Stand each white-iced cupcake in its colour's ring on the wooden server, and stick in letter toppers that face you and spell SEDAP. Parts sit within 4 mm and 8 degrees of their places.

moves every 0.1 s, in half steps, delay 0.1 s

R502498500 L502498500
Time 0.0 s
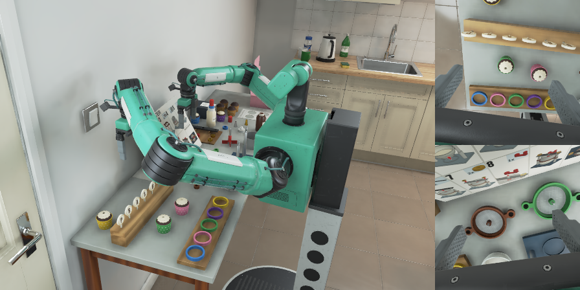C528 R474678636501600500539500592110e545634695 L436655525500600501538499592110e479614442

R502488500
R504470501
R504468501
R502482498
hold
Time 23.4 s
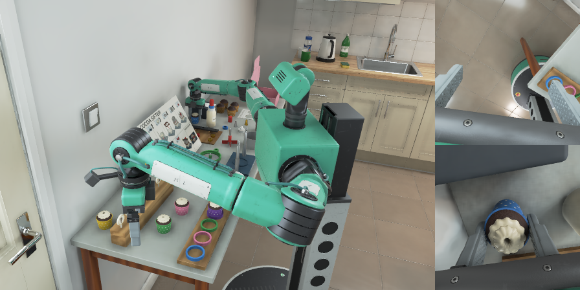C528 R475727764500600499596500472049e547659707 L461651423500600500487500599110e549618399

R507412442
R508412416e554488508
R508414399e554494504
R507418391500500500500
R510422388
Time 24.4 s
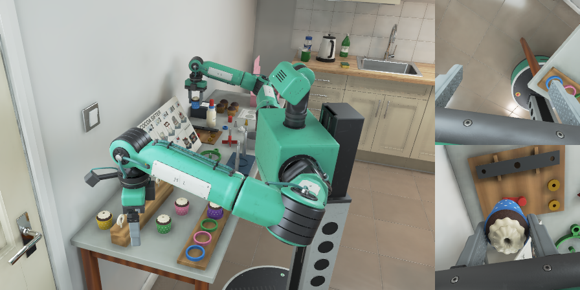C528 R478685719500600500596500472049e567654709 L461651423500600500487500599110e549618398

R510462371e484508500
R509486367e484504500
R511506363498500500500e477506501
R509516363
R509518363
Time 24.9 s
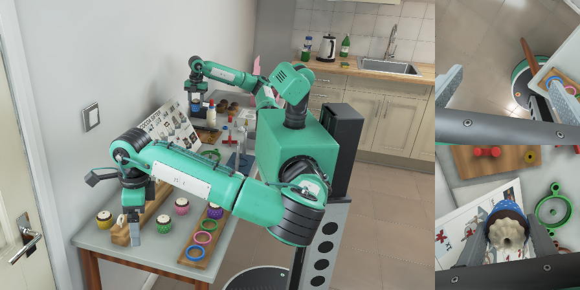C528 R480678686500600501596500472049e564655709 L461651423500600500487500599110e549618399

R509520363
R509522363
R509522363
R512522361
R512522361
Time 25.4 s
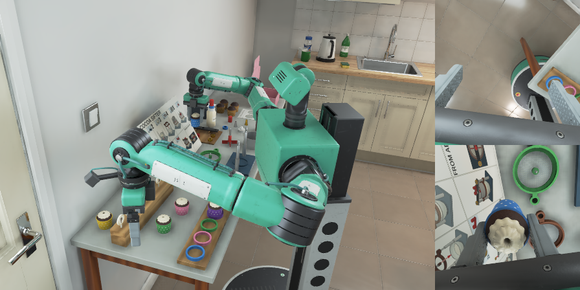C528 R482684651500600501596501472049e550657708 L461651423500600500487500599110e549618399

R510522361e378512469
R509520363e370512457
R509520363e363510443
R511522363
R511520363498500500500
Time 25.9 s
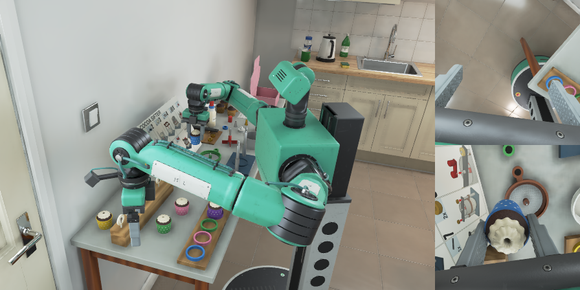C528 R484689616500600501596500472049e519660698 L461651423500600500487500599110e549618398

R511520363
R513520364e377494389
R513520364e390480384 Le495498503
R513520366e401486372
R511520367e412500368
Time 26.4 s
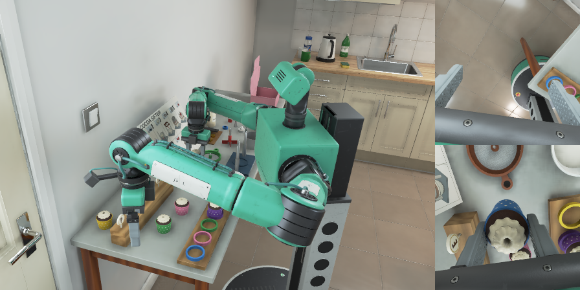C528 R487695581500600501596500472049e486659671 L461651422500600500487500599110e549618398

R511520367
R511520367
R511520365
R511520365
R511520367496500499500
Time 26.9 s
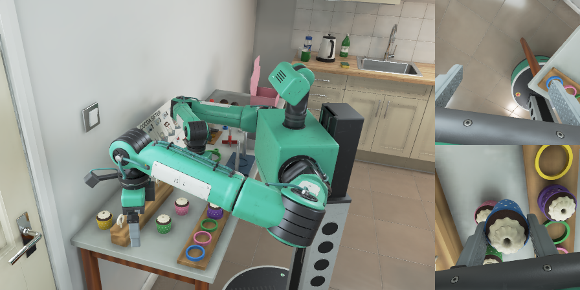C528 R489701546500600501596501472049e467660634 L461651422500600500487500599110e549618398

R510522369
R510522369
R510524369
R510526369
R509532373
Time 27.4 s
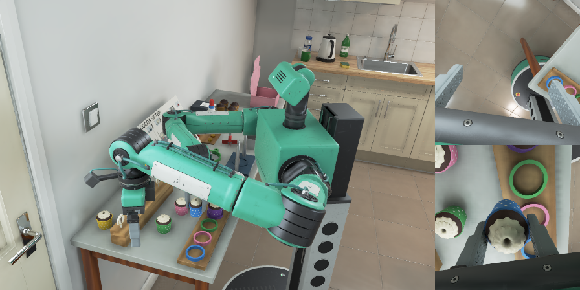C528 R492707512500600500596500472049e464663599 L461651422500600500487500599110e549618399

R508536381
R507536403
R505532431
R501518466
R498506491
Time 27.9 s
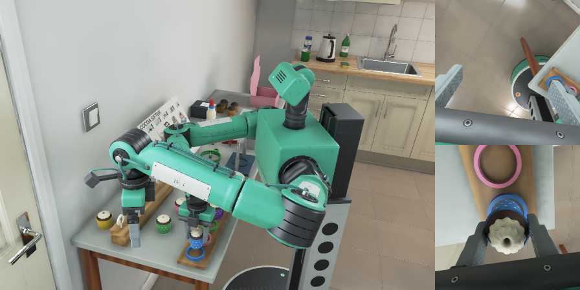C528 R494716484500600500596500472049e470666573 L461651422500600500487500599110e549618399

hold
hold
hold
hold
hold
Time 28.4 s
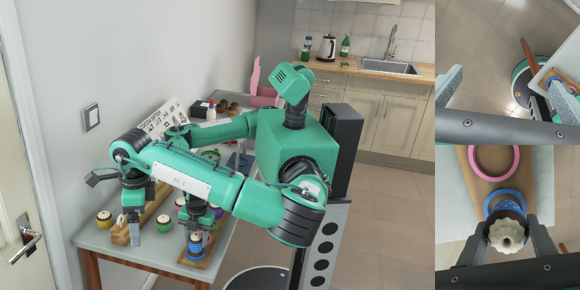C528 R493717482500600500596500472049e471666572 L461651422500600500487500599110e549618399

R503496505
hold
R503498505
hold
R502498502
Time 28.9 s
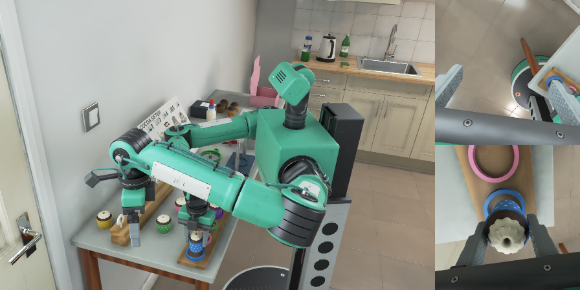C528 R494717483500600500596500472049e470666573 L461651422500600500487500599110e549618399

R500504502
R497520503
R497532505
R499530504
R500522502
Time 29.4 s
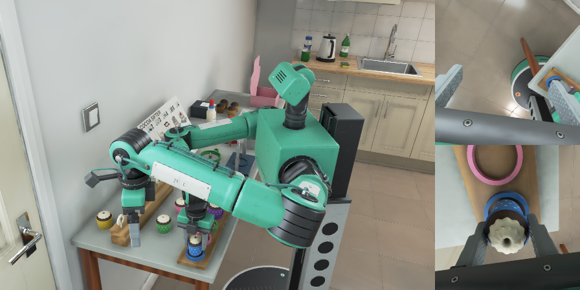C528 R493722483500600500596500472049e470668573 L461651422500600500487500599110e549618399

R502512502
R502506502500500500528
hold
hold
hold
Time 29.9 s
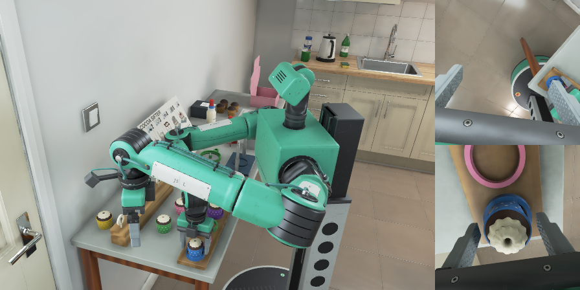C528 R493725483500600500596500472077e471670573 L461651422500600500487500599110e549618399

hold
hold
R502464502 L490512528500514500467
R500432508 L474526556500530500500
R490424535 L457542585500546500500
R479438569 L447550601500556500500
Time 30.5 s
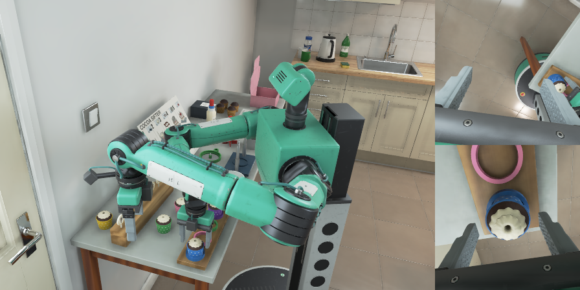C528 R493716484500600500596500472077e470667574 L457655429500600501501500600078e546618400

R468450601 L443556610500560500500e421500542
R465458623 L443556612500560500500e420500548
R467466634 L445556611500560500500e417506551
R470470637 L446556609500560502500e414514557
R474472636502500500500 L444556606502558502500e415520561
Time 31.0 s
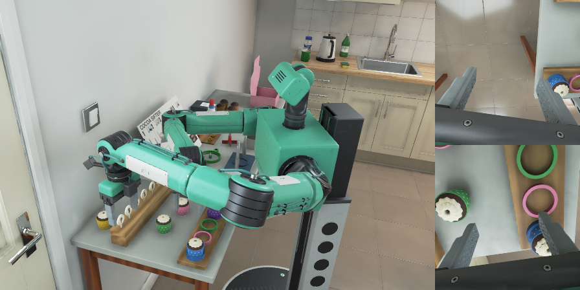C528 R484705512500600499596500472077e464661599 L442671457501600500553500585077e526618411

R478472638 L444556608502558500500e413524569
R480472639 L444556608502560500500e414528575
R483472642 L443558610500560502500e417532582
R487472643 L444558608500558502500e420538587
R492472641 L444558608500558502500e425544592
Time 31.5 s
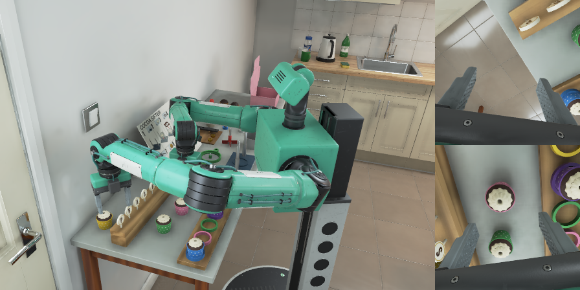C528 R479697548500600499596500472077e467659635 L426686486500600500589500545077e504624429

R498474641 L446562605500560500500e430552597
R500472639 L445568601502560502500e435556600
R504472640502500500500 L448572597502560502500e445558601
R509472639 L452576588502558502500e453560600
R513472638 L462568570500546502500e465560586
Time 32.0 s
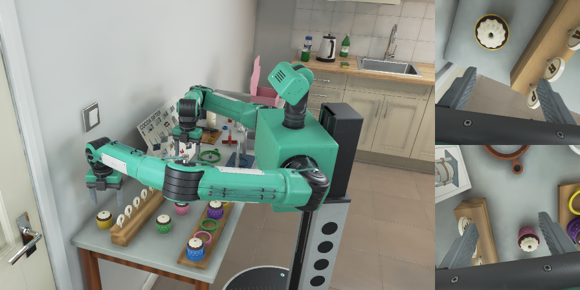C528 R478691585499600499596500472077e485657671 L412704513501600500600499493077e487636454

R517472637 L474552545500534502500e475548566
R522472636 L487528520500518502500
R526470635
R530470634
R533472632
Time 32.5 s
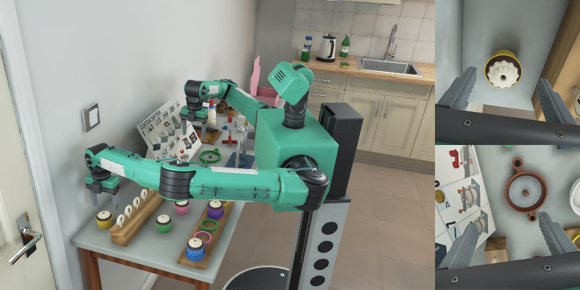C528 R483684620499600499596500472077e519657698 L407714521500600500596500472077e482645467

R535472632
R538472627
R535476604 L502498498
R527482575
R514490540
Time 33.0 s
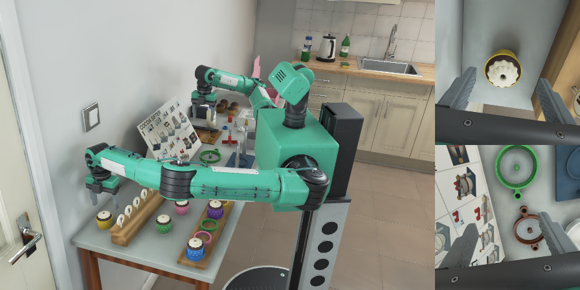C528 R492677652499600498596500472077e555657708 L407714521500600500596500472077e482645467

hold
hold
R500498498502500500500
hold
hold
